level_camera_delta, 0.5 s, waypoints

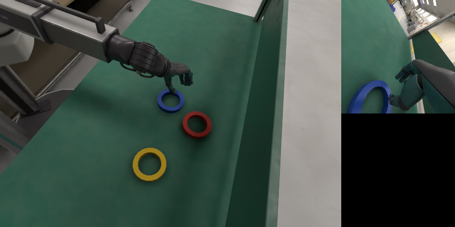R 71 560 480, 31 93 -18, 63 -6 77, 41, tips 15 20 122, 21 76 123, 4 75 123, -12 76 119, -27 77 107. Camera 622, 6 84 53, 100 -7 0

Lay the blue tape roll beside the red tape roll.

R498537497500501501480t500511500i500491500m500489500r500491500l500492500
